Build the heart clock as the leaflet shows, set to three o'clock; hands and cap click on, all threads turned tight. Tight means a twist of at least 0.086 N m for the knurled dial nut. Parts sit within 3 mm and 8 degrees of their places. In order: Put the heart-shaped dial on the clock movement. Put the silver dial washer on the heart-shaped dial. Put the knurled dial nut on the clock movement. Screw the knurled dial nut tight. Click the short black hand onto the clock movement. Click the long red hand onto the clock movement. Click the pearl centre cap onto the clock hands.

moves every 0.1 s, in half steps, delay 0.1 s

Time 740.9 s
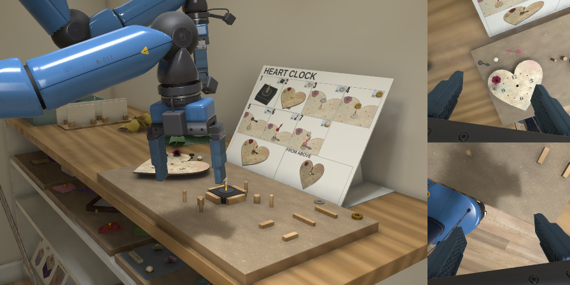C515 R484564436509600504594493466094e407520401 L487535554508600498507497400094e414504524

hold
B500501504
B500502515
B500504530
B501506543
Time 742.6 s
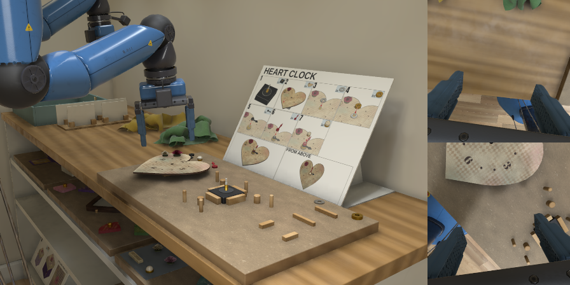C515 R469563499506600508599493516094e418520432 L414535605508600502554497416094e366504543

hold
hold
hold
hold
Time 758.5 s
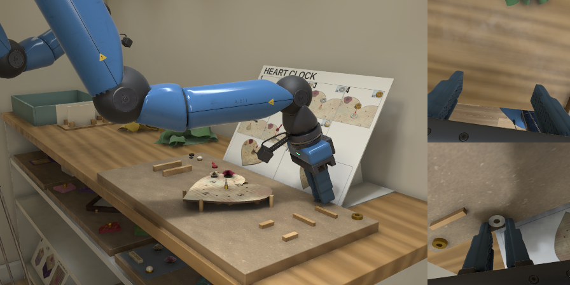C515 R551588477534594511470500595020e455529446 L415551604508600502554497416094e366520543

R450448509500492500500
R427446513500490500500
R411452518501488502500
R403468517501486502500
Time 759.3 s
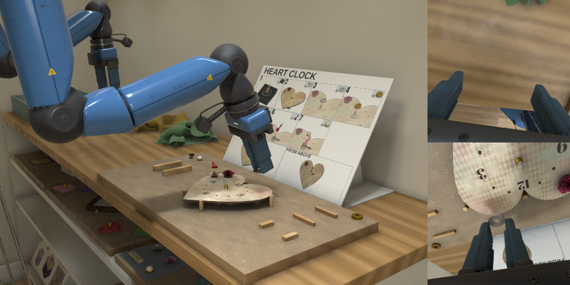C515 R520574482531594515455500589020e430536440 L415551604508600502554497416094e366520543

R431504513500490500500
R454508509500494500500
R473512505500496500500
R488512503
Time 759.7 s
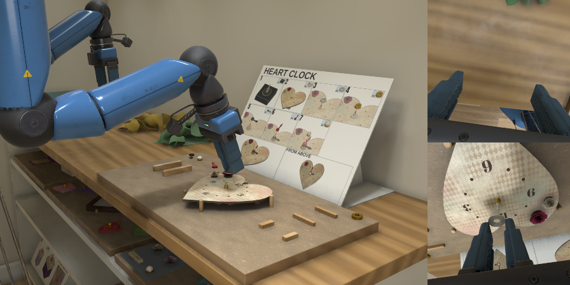C515 R504575485530594518449500586020e420536435 L415551604508600502554497416094e366520543

R498510501
R500506500
R500502500
hold
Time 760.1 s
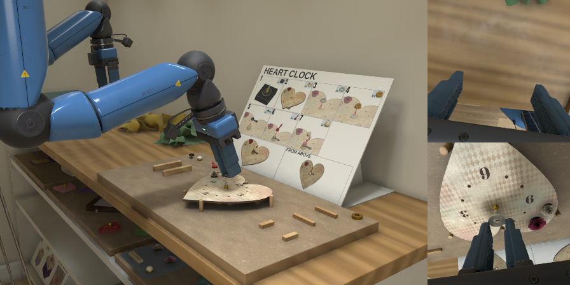C515 R503577486530594518448500585020e418536434 L415551604508600502554497416094e366520543

R500500500
hold
hold
R499502498
R499506498
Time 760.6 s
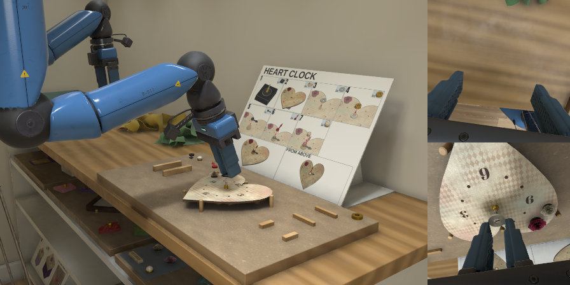C515 R503577486530594518448500585020e418536434 L415551604508600502554497416094e366520543

R499512498
R499514498
R500514500
R500514500
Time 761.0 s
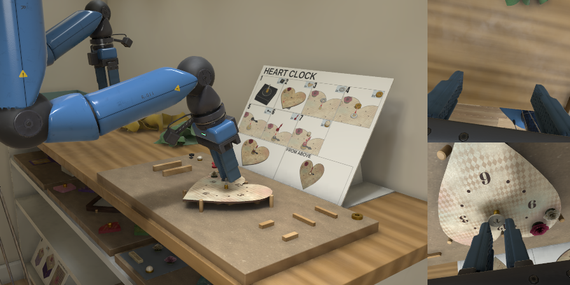C515 R503580485530594518448500585020e418536434 L415551604508600502554497416094e366520543

R500514500
R500512500
R500508500
R499508498
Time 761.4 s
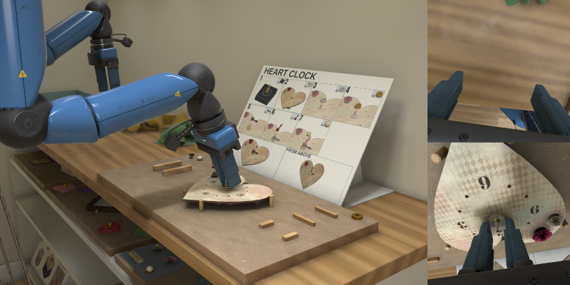C515 R503583485530594518448500585020e418536433 L415551604508600502554497416094e366520543

hold
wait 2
R500500500500500500514
hold
hold
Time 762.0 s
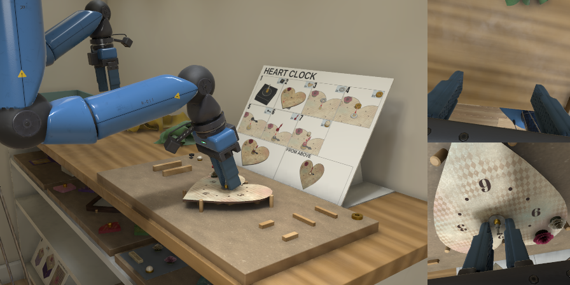C515 R503584485530594518448500585020e417536433 L415551604508600502554497416094e366520543

hold
hold
hold
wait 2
R500488500
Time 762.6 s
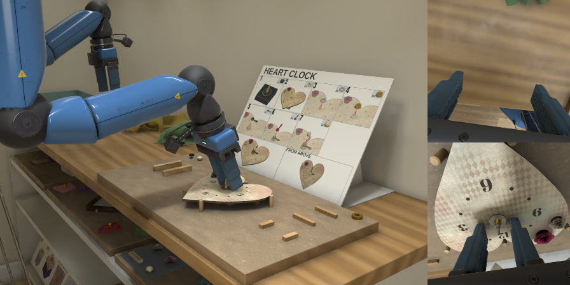C515 R503584485530594518448500585034e417536433 L415551604508600502554497416094e366520543

R502478499
R510466494498494501500
R527458486495488503500
R550466475489478504500
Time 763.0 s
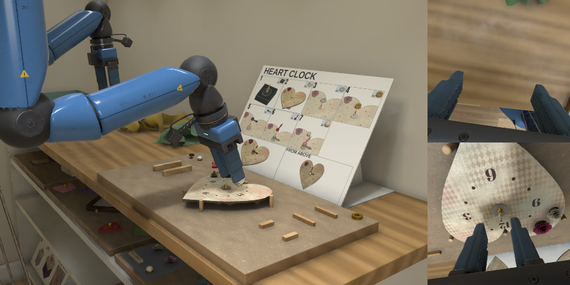C515 R505578484529594518445501584034e418536434 L415551604508600502554497416094e366520543

R572480464484466505500
R587492458482460506500
R595498453481456507500
R596500450482454508500
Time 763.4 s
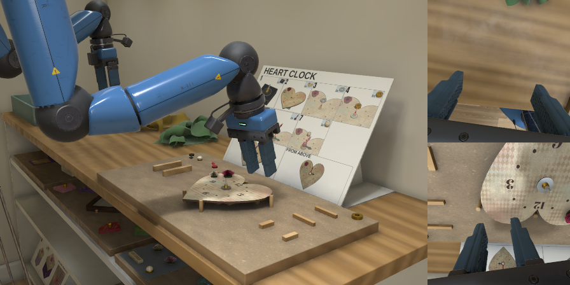C515 R521574476521597513425507566034e433535440 L415551604508600502554497416094e366520543

R594498451483454510500
R594502451484454509500
R594508454484454509500
R590520456487456510500
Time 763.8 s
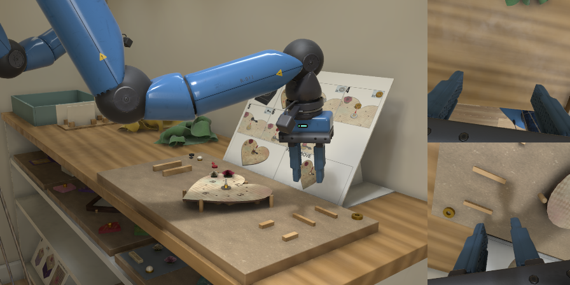C515 R543575465509599507406506534034e457529444 L415551604508600502554497416094e366520543

R582530458489460509500
R564534467492468507500
R547532477496478505500
R527524486497486502500
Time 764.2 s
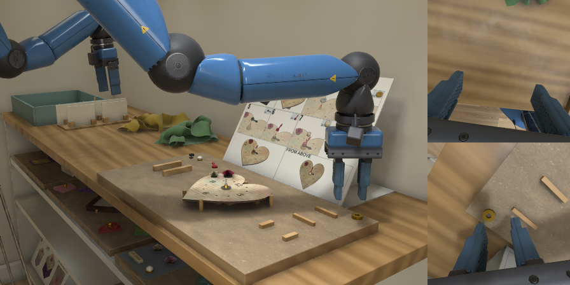C515 R559582457501600502400500507034e478516445 L415551604508600502554497416094e366520543

R510514494
hold
hold
hold
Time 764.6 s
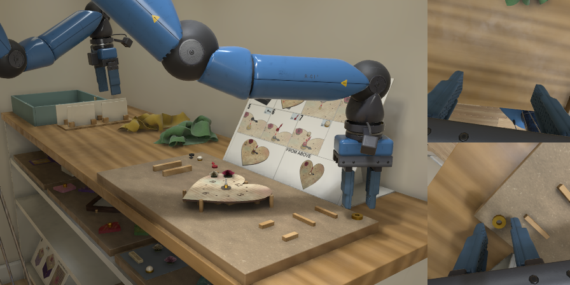C515 R562585456500600501400500503034e484511445 L415551604508600502554497416094e366520543

hold
R500508500
R499516498498500501500
R499518498
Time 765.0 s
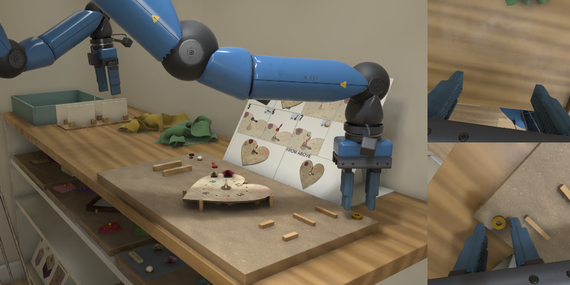C515 R562585456500600500400500503034e484511445 L415551604508600502554497416094e366520543

R500518500
R500514500
R500510500
R500506500
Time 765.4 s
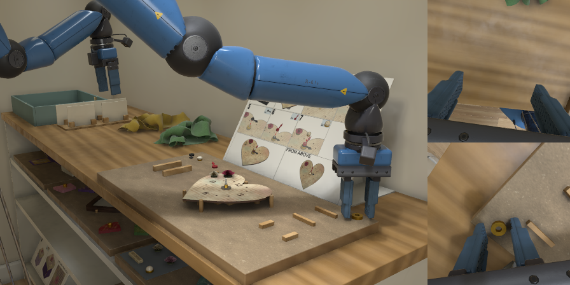C515 R561590456500600500400500503034e485509445 L415551604508600502554497416094e366520543

R500502500
R499502498
R499500498500500500482
hold
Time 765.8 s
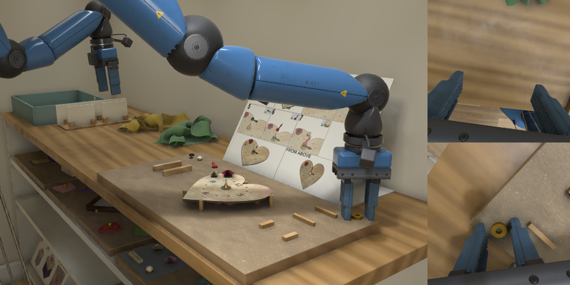C515 R562590456500600500400500503034e486509445 L415551604508600502554497416094e366520543

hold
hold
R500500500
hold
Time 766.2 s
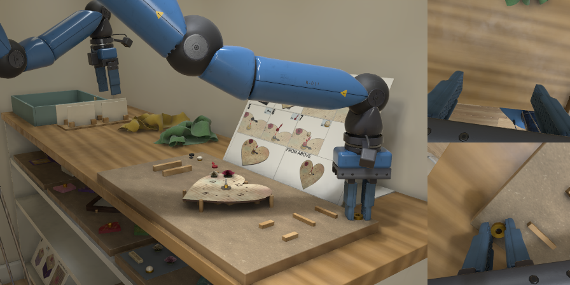C515 R562590456500600500400500503020e486509445 L415551604508600502554497416094e366520543

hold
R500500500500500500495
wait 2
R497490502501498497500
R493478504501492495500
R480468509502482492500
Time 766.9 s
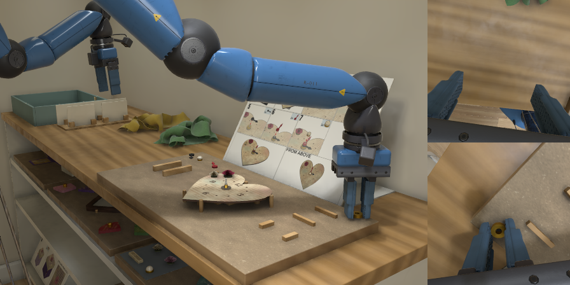C515 R561590456501600500400501502020e484510445 L415551604508600502554497416094e366520543

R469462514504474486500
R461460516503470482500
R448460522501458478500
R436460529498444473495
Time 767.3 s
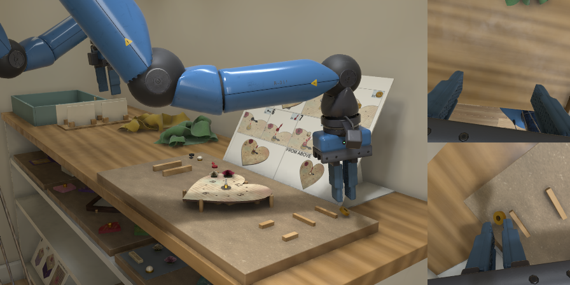C515 R555582459511599503402511485015e470522444 L415551604508600502554497416094e366520543

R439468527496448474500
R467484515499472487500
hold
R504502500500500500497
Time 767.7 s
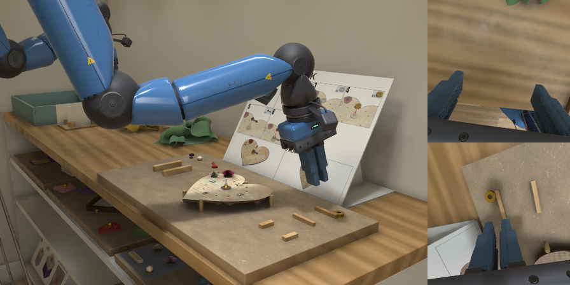C515 R544575464525596508415526454010e452531442 L415551604508600502554497416094e366520543

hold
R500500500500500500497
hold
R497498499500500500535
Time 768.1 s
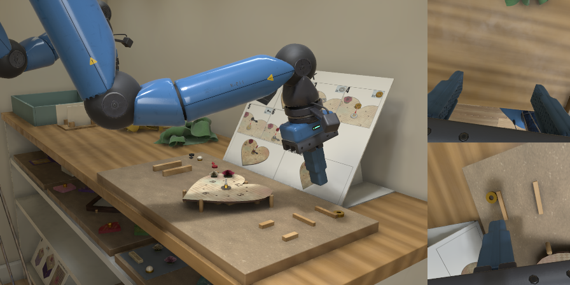C515 R545575464525597508415526454000e452531442 L416551604508600502554497416094e366520543

R500496500500502500500
R502492499501504502500
R506492499503518505500
R510494497508536509500
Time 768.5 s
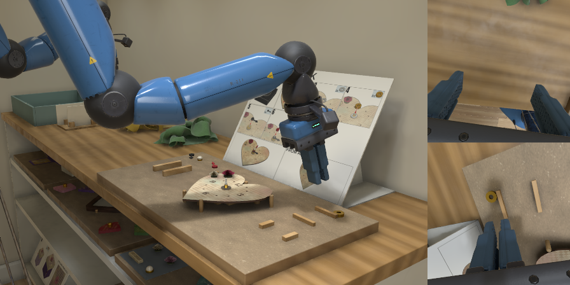C515 R545574463524597507413525457016e453530443 L415551604508600502554497416094e366520543

R516494495510556513500
R519496493510574517500
R523502491509584520500
R524508493508588521500
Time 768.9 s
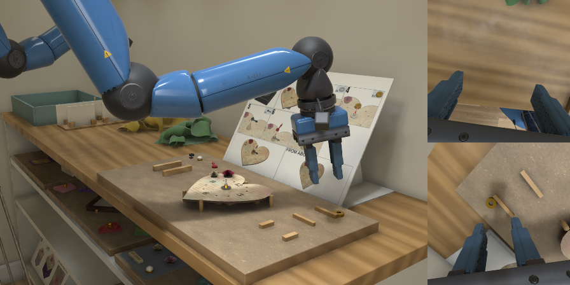C515 R548573462516599505401516504035e460527444 L415551604508600502554497416094e366520543

R522518494504586519500
R521530492503582517500
R518536494501570513500
R513534495499552510500
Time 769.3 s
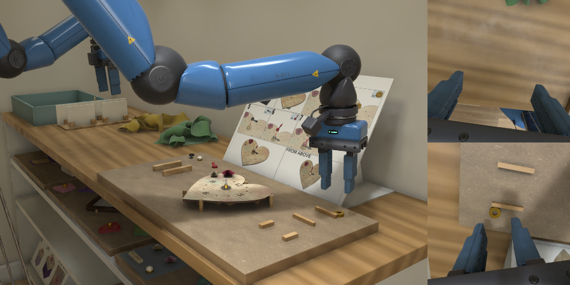C515 R553579461504600501422502563035e471521445 L415551604508600502554497416094e366520543

R508526498499532505500
R503518498499516503500
R500508500500506500500
hold
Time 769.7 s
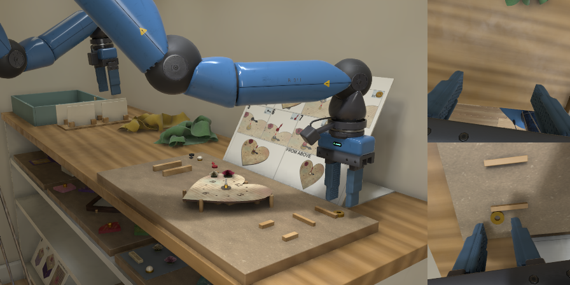C515 R555584460500600500438500578035e477517446 L415551604508600502554497416094e366520543

R500500500
hold
hold
R500504500
R500512500
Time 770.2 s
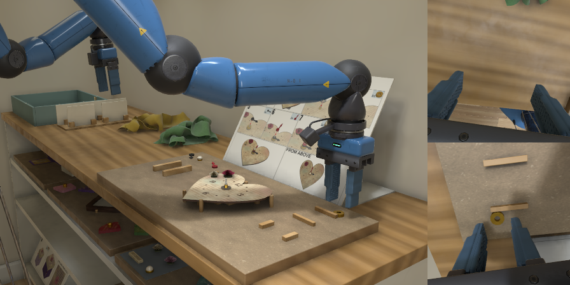C515 R555585460500600500438500578035e477517446 L415551604508600502554497416094e366520543

R502516499
R502518499
R500516500
R499512498
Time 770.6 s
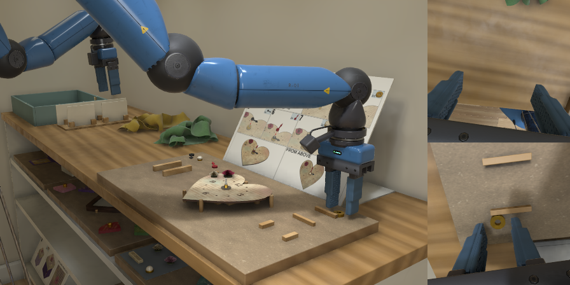C515 R555589460500600500438500578035e478516446 L415551604508600502554497416094e366520543

R500508500
R500504500
hold
R500500500500500500481
hold
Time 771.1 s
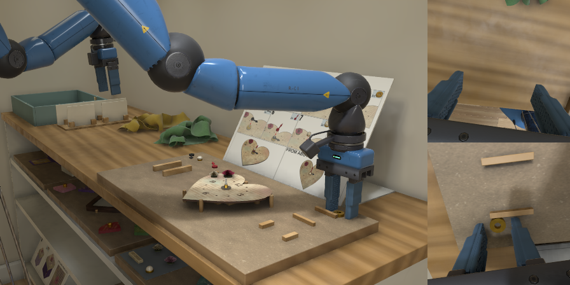C515 R555590460500600500438500578035e478516446 L415551604508600502554497416094e366520543

hold
hold
hold
hold
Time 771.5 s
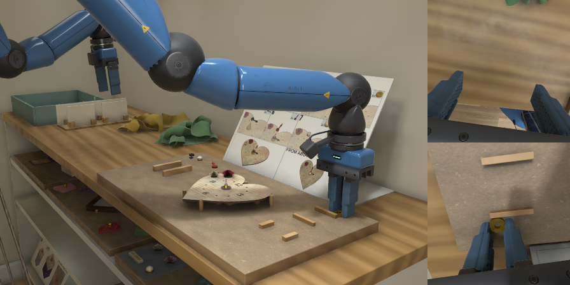C515 R555590460500600500438500578019e478516446 L415551604508600502554497416094e366520543

hold
R499498498500500500496
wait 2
R500498500500500500505
R500490500
R498476501500498500500
R490460503501486495500
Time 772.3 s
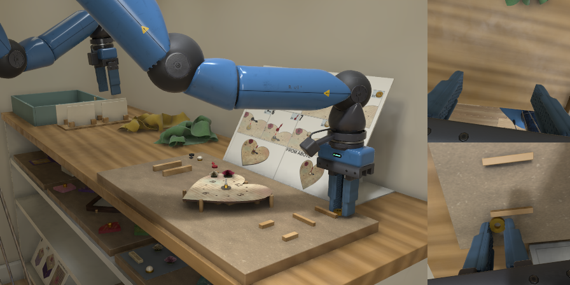C515 R555589460500600500438500578019e478516446 L415551604508600502554497416094e366520543

R479448508503472489500
R461446513501452483500
R448450522502432476500
R436464526497416472500
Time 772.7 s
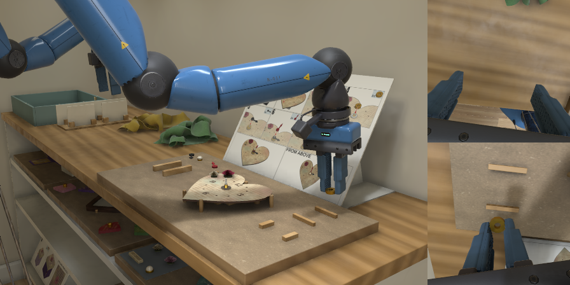C515 R549578462511599503418507557019e468523445 L415551604508600502554497416094e366520543

R428480528491406468500
R427490529484402470500
R427496529480402474500
R425498530475404482500
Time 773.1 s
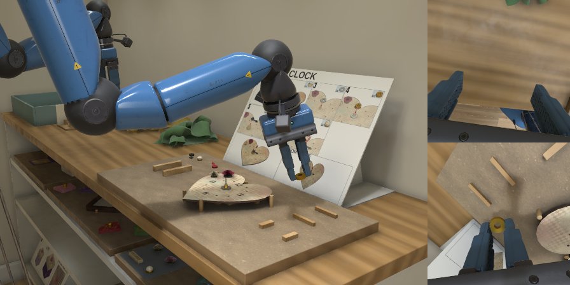C515 R534573469529595509405529489019e445533442 L415551604508600502554497416094e366520543

R425500530471404490500
R427502529468404498500
R427506529468404505500
R428506531470402513500
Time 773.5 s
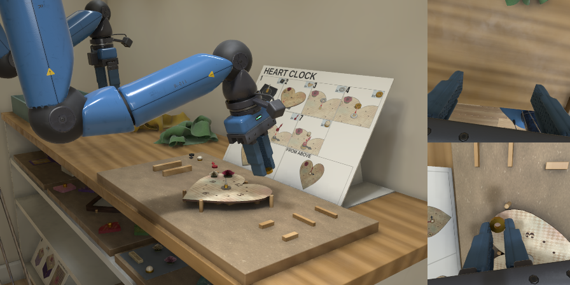C515 R517573475527596509441524423019e431536440 L415551604508600502554497416094e366520543

R428506528473402521500
R436508526479412524500
R446508523484428524500
R463510515490448518500
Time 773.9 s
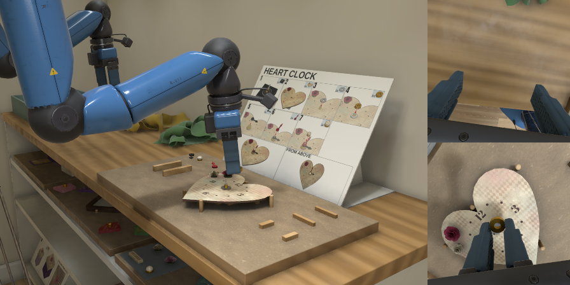C515 R502575481508600503504503400019e430536441 L415551604508600502554497416094e366520543

R477512509495468512500
R489514504498484508500
R496510500499494503500
R499506498
